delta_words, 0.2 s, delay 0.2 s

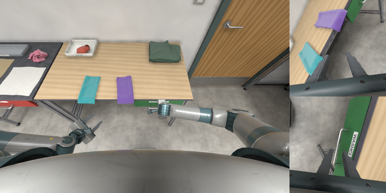R 115 840 380, 1 90 44, -6 -44 90, 31. L -309 731 255, 14 68 72, 60 52 -61, 56. Base. Head 0 60. Camera 1609, 0 87 50, 100 0 0

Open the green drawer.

R right 1 down 35 away 7 tipaway 2 cw 3 tipleft 2 L left 52 down 16 away 20 tipaway 11 cw 4 tipleft 13 open 4 B500500500
